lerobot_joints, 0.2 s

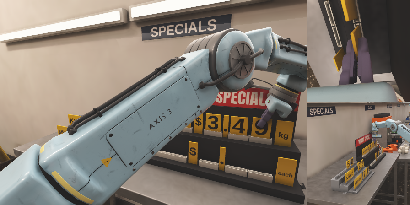R joints 32 56 -6 43 -15 119 13, 625 -303 170, 0 43 -90, 100 -1 0, 3. Torso joints 497. Base. Camera 30 -233 357, 87 44 -22, 44 -90 -3
{"j1.pos": 32.3, "j2.pos": 55.9, "j3.pos": -6.0, "j4.pos": 42.7, "j5.pos": -14.9, "j6.pos": 119.2, "j7.pos": 13.2, "grip.pos": 4, "t1.pos": 496.7, "forward.pos": 0.0, "left.pos": 0.0, "turn_left.pos": 0.0}

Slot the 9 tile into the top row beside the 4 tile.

{"j1.pos": 32.3, "j2.pos": 56.0, "j3.pos": -6.0, "j4.pos": 43.0, "j5.pos": -14.6, "j6.pos": 118.7, "j7.pos": 13.3, "grip.pos": 0, "t1.pos": 496.7, "forward.pos": 0.0, "left.pos": -0.2, "turn_left.pos": 0.0}
